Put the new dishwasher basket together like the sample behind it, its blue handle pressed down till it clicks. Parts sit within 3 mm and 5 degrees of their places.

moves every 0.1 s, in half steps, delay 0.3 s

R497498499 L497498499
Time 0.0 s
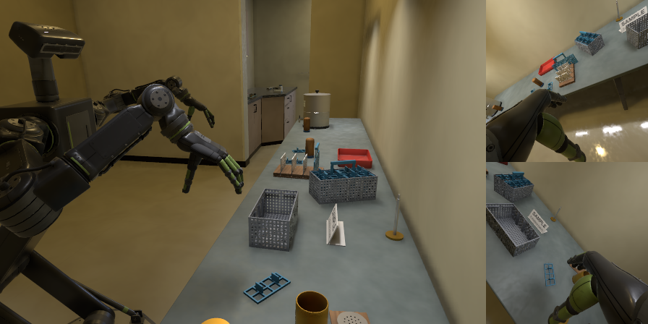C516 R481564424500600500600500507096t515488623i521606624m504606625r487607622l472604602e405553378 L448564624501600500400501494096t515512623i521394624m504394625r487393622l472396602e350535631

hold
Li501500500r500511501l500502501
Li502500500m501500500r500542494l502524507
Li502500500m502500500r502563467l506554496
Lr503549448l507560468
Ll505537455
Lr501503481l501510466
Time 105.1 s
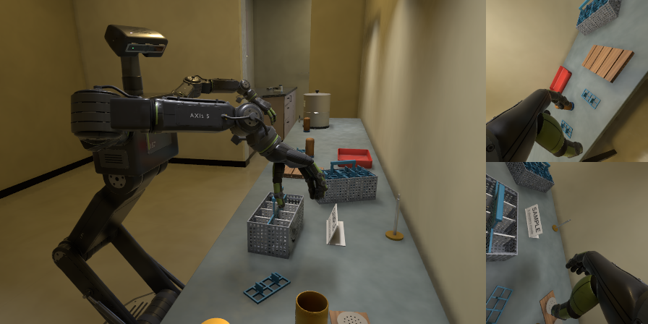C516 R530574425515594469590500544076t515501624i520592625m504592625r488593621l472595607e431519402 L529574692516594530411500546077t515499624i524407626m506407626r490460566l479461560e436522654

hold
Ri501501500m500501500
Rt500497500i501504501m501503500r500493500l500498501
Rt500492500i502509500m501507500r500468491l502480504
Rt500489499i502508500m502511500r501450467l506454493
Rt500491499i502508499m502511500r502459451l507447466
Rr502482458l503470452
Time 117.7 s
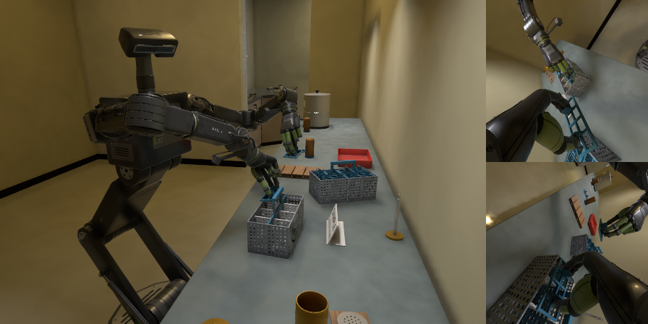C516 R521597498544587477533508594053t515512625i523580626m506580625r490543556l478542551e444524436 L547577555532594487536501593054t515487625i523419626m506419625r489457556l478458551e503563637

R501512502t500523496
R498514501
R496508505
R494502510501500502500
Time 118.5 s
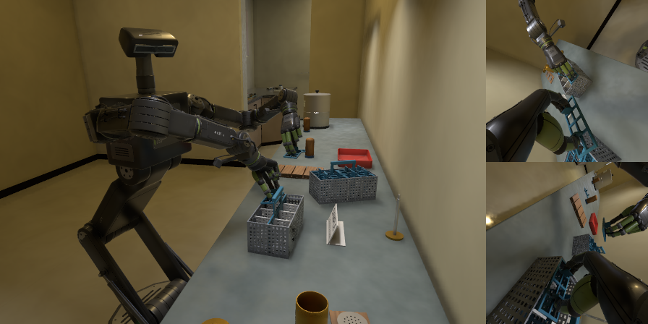C516 R521600499542588477534508594053t514512624i523580626m506580625r490543556l478542551e445526437 L547577555532594487536501593054t515487625i523419626m506419625r489457556l478458551e503563636

R500508496512500505500e500522496
R499506494510500501500
R498504497505500501500
hold
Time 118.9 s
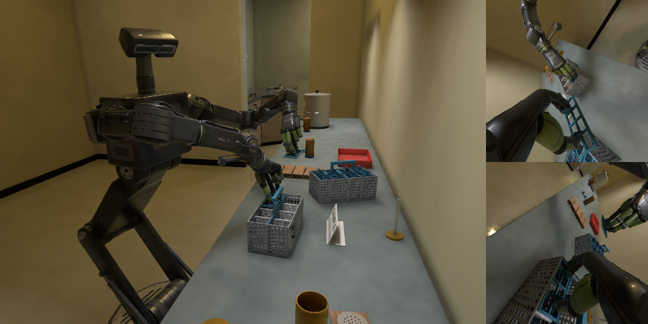C516 R522603499533593484534504594053t514512624i523580626m506580625r490543556l478542551e446530437 L547577555532594487536501593054t515487625i523419626m506419625r489457556l478458551e503563636

hold
R497502499t502517498i500491499m500492498
R497504499t501506500i500497500m500497500
Rt500499500i500501500m500501500
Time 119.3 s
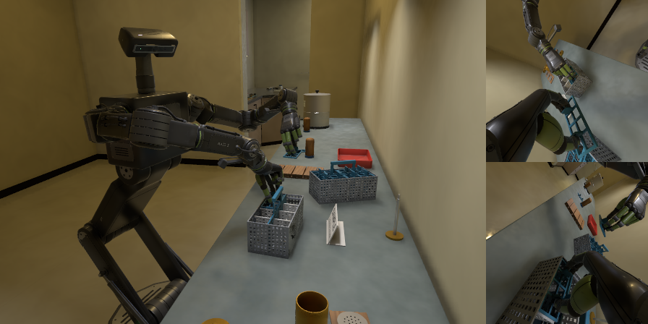C516 R522603499532594488534500594053t514512624i523580626m506580625r490543556l478542551e446532436 L547577555532594487536501593054t515487625i523419626m506419625r489457556l478458551e503563637

R496502498t500497500i500504500m500503500
R496500498t500496500i500506500m500505500
R496496500t501489500i500514500m500513500r500498503l501499504
R496488500t501492500i501514500m500510500r500499503l500499503
R494478501i501508500r500498506l501498506
R488456503i501500500r500499503l500499503
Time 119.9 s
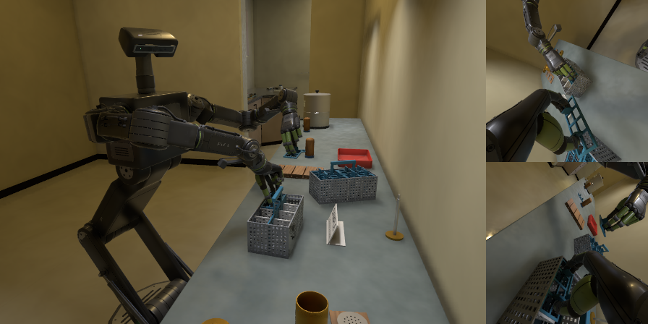C516 R522603499532594488534501594062t514507624i523584626m506585625r490543556l478542551e445532436 L547577555532594487536501593054t515487625i523419626m506419625r489457556l478458551e503563636

R482438506i500497500l500500503 L494496494
R484428505t500501500r500500502l500500502e486460496 L483498471502500499500
R485432502t500501500r500500503e488460500 L469500444
R485456490r500500502 L460502421502498496500
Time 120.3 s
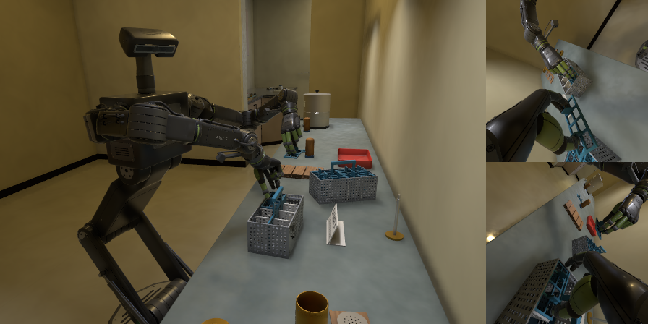C516 R520597500532594488534501594079t515500624i524595626m506593625r490541561l478539556e444529435 L547577555532594487536501593054t515487625i523419626m506419625r489457556l478458551e503563637

R481482476502502503500r500500502l501500501 L454502406501496495500
R464492447506508506500 L448502401501498495500
R447492422507510508500 L448502401
R439490408508512509500r500499501l500500501e417510449 L446502402502498496500
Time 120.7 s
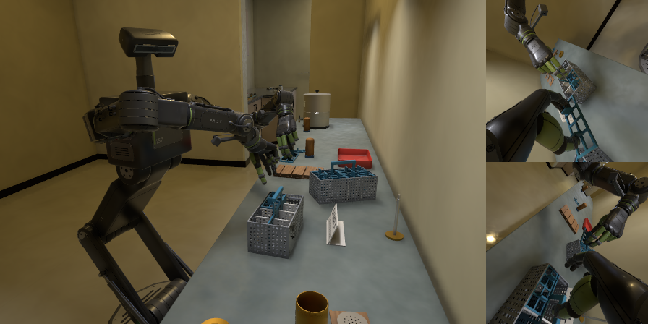C516 R517585499532594487534501594077t515501624i524593626m506593625r490541564l478539558e441522434 L541578542534593489535499594054t515487625i523419626m506419625r489457556l478458551e506565630

R437492409508512509500e417508458 L447502403501498495500
R438490411506512510500 L450502404500498496500
R440490410506512510500 L450502404500498496500
R440490410507512512500 L450502404501498495500
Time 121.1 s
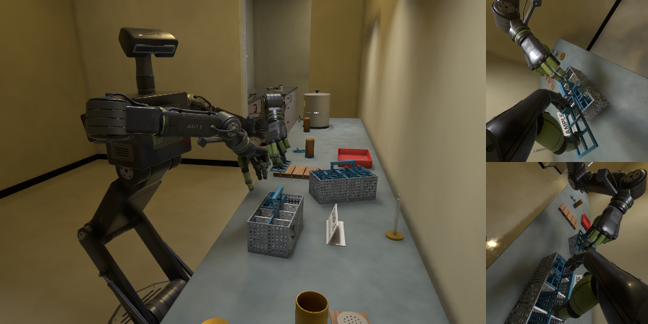C516 R506584482525596490542498591077t515501624i524593626m506593625r490540566l479539559e427524424 L530579520537593491534496594054t515487625i523419626m506419625r489457556l478458551e513569613

R440492410507512512500e423512483 L450502404
R440490410504512511500e428510489 L450502404500498496500
R441490412504512511500e433512493 L451504406500498496500
R441490412504512511500e438508497 L452512407500500493500
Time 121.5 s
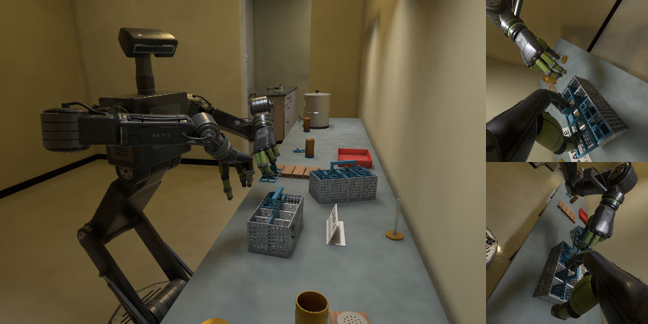C516 R493582462517598494550497587077t515501624i524593626m506593625r490540566l479539560e407528417 L519579498540591492532494594054t515487625i523419626m506419625r489457556l478458551e516570592

R441490412504512511500 L461524414499500491500
R442490414504512511500 L486552445497500488500
R444490417504512511500 L514576476497500483500
R457492439503510510500 L525562495497500488500
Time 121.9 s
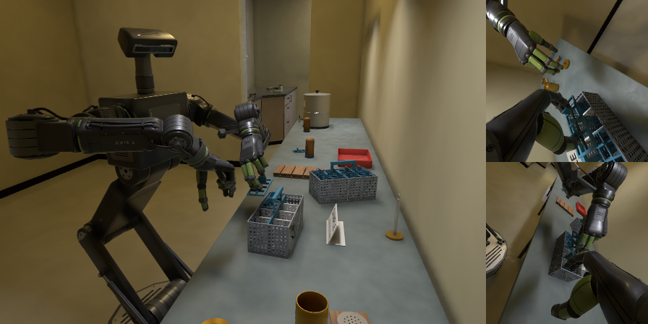C516 R479581442509600497558497582077t515501624i524593626m506593625r490540566l479539560e391530415 L509582477544590493531492595054t515487625i523419626m506419625r489457556l478458551e513569571

R470494462501506506500 L522532501
R487496482 L513512502
R495498496499500503500
hold
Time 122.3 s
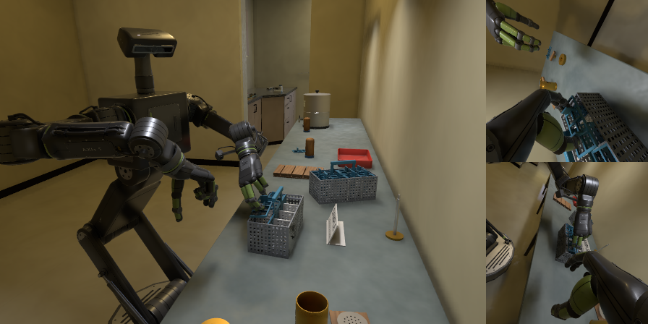C516 R468579426502600501564498576077t515501624i524593626m506593625r490540566l479539560e381532415 L511594471552585492530490595054t515487625i523419626m506419625r489457556l478458551e510574566

hold
hold
hold
R500496504 L500498504t500477496
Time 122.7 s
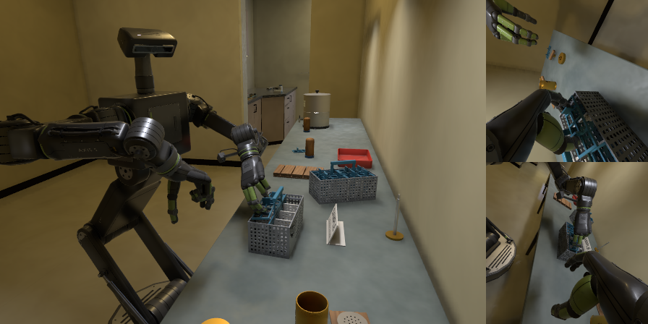C516 R467579424500600501565499576077t515501624i524593626m506593625r490540566l479539560e380533415 L512595470551585492530491595054t516487625i523419626m506419625r489457556l478458551e509575567

R501496506 L501498506
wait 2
R499498503
hold
L498496501497502499500
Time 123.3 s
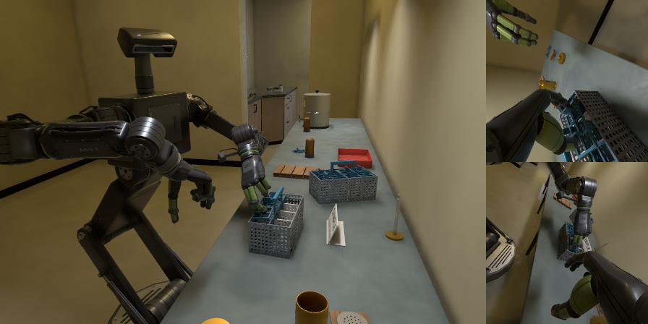C516 R468579424500600500565500576077t515501624i524593626m506593625r490540566l479539560e381532415 L513595471551585492530491595054t515487625i524419626m506419625r489457556l478458551e510575568

L493492500496502498500
L493494500496500498500
L494500501
L497508502
L499512503
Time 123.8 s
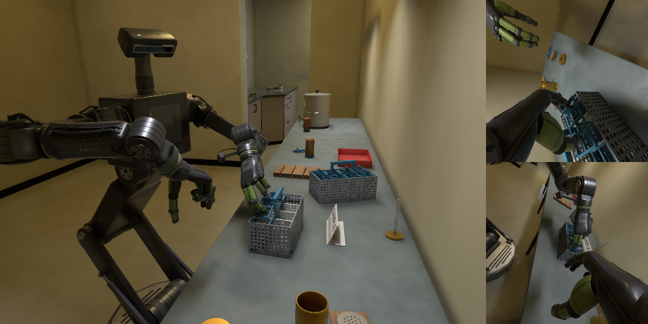C516 R468579424500600500565500576077t515501624i524593626m506593625r490540566l479539560e381533415 L512595470552585490531492595054t515487625i523419626m506419625r489457556l478458551e510575568

L498512501
L492506498
L491502496501500506500
L497504499504500514500
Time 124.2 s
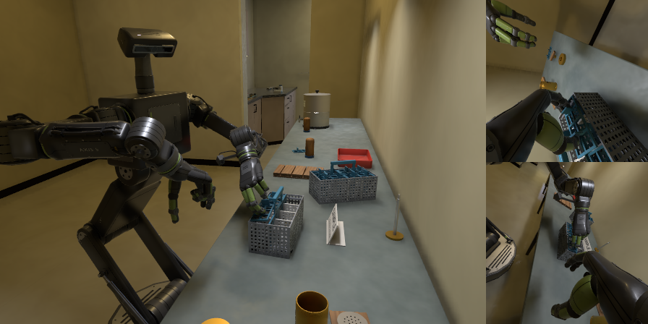C516 R468579424500600500565500576077t515501624i524593626m506593625r490540566l479539560e381533415 L511596470552585490531492595054t515487625i523419626m506419625r489457556l478458551e509576568

L503506501504500519500
L505508501500498519500t503477496
L505508504495498515500
L503508505493500509500
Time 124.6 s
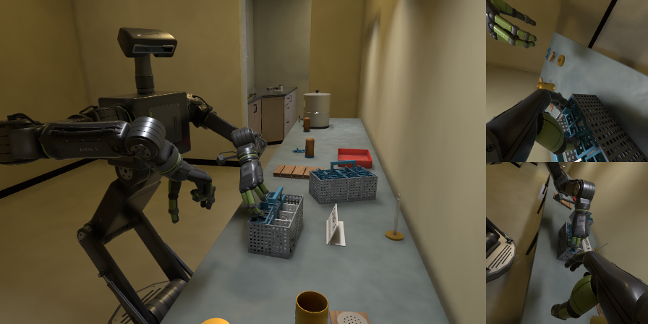C516 R468579424500600500565500576077t515501624i524593626m506593625r490540566l479539560e381533415 L511598469546588492531493595054t514487624i523419626m506419625r489457556l478458551e508577567

L500506504494500506500
hold
L499500503
hold
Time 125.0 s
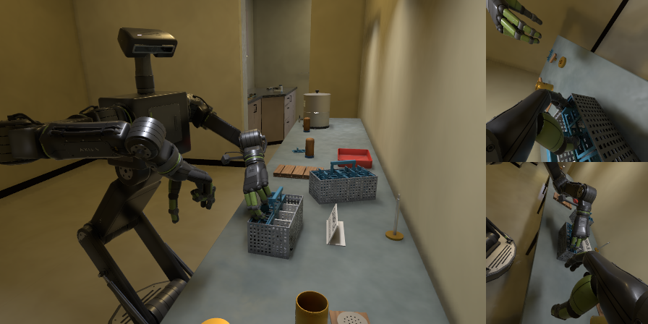C516 R468579424500600500565500576077t515501624i524593626m506593625r490540566l479539560e381533415 L511601469538592489531498595054t514488624i523419626m506419625r489457556l478458551e508578569

hold
L499502503t502488499i499506500m500506499
Lt499500500i500501500m500501500
Lt500502500i500498500m500498500
L499500503t500504500i500495500m500496500
L499498503t501510500i500489500m500489500r500501502l500501501
L498494504t501510500i501486500m500490500r500502504l501503503
